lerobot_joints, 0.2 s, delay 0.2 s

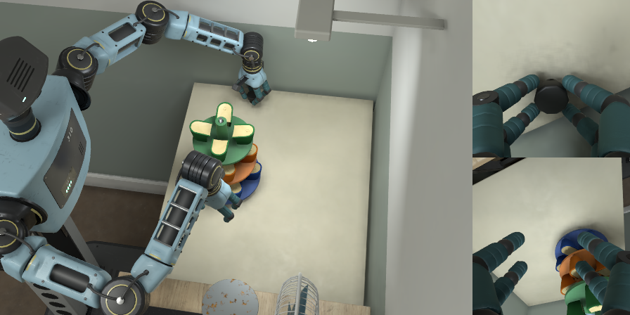R joints 76 18 -65 95 -103 101 93, 465 3 259, 6 16 -99, -93 36 0, 55, tips 19 -36 131, 19 36 131, -19 36 131, -19 -36 131. L joints 65 67 -88 62 -88 67 144, 467 536 29, 0 0 -100, -86 50 0, 23, tips 18 19 131, 19 -20 131, -19 -21 131, -19 20 131. Torso joints 758. Base. Camera 671 -664 1537, -12 53 -84, 99 16 -4
{"right_j1.pos": 76.3, "right_j2.pos": 18.2, "right_j3.pos": -65.3, "right_j4.pos": 95.4, "right_j5.pos": -102.7, "right_j6.pos": 101.2, "right_j7.pos": 92.9, "right_grip.pos": 49, "right_thumb_x.pos": 19.2, "right_thumb_y.pos": -35.5, "right_thumb_z.pos": 130.7, "right_index_x.pos": 18.6, "right_index_y.pos": 35.6, "right_index_z.pos": 131.2, "right_middle_x.pos": -18.6, "right_middle_y.pos": 36.3, "right_middle_z.pos": 130.9, "right_ring_x.pos": -18.6, "right_ring_y.pos": -36.3, "right_ring_z.pos": 131.2, "left_j1.pos": 64.7, "left_j2.pos": 67.3, "left_j3.pos": -88.0, "left_j4.pos": 61.7, "left_j5.pos": -88.2, "left_j6.pos": 66.6, "left_j7.pos": 143.6, "left_grip.pos": 21, "left_thumb_x.pos": 18.3, "left_thumb_y.pos": 19.1, "left_thumb_z.pos": 131.0, "left_index_x.pos": 18.6, "left_index_y.pos": -20.1, "left_index_z.pos": 131.1, "left_middle_x.pos": -18.6, "left_middle_y.pos": -20.6, "left_middle_z.pos": 131.2, "left_ring_x.pos": -18.6, "left_ring_y.pos": 20.5, "left_ring_z.pos": 131.5, "t1.pos": 757.9, "forward.pos": 0.0, "left.pos": 0.0, "turn_left.pos": 0.0}

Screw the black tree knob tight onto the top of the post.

{"right_j1.pos": 76.2, "right_j2.pos": 18.2, "right_j3.pos": -65.3, "right_j4.pos": 95.5, "right_j5.pos": -102.7, "right_j6.pos": 101.2, "right_j7.pos": 92.9, "right_grip.pos": 50, "right_thumb_x.pos": 19.1, "right_thumb_y.pos": -36.3, "right_thumb_z.pos": 130.7, "right_index_x.pos": 18.6, "right_index_y.pos": 36.5, "right_index_z.pos": 130.7, "right_middle_x.pos": -18.6, "right_middle_y.pos": 36.0, "right_middle_z.pos": 130.9, "right_ring_x.pos": -18.6, "right_ring_y.pos": -36.4, "right_ring_z.pos": 131.1, "left_j1.pos": 65.7, "left_j2.pos": 68.5, "left_j3.pos": -87.7, "left_j4.pos": 63.4, "left_j5.pos": -88.6, "left_j6.pos": 67.8, "left_j7.pos": 144.3, "left_grip.pos": 3, "left_thumb_x.pos": 18.3, "left_thumb_y.pos": 11.3, "left_thumb_z.pos": 128.3, "left_index_x.pos": 18.6, "left_index_y.pos": -7.9, "left_index_z.pos": 126.9, "left_middle_x.pos": -18.6, "left_middle_y.pos": -7.9, "left_middle_z.pos": 127.0, "left_ring_x.pos": -18.6, "left_ring_y.pos": 6.9, "left_ring_z.pos": 127.4, "t1.pos": 758.0, "forward.pos": -0.1, "left.pos": 0.1, "turn_left.pos": 0.0}
